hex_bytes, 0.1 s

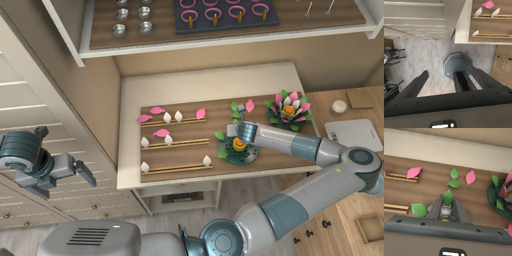R 151 1066 628, -5 81 59, 100 1 9, 33. L -396 798 267, 0 100 0, 97 0 26, 128. Base. Camera 1120, -4 86 50, 100 4 0

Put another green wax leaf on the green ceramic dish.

7FF807805800800800AA2800800800800800800000800800800
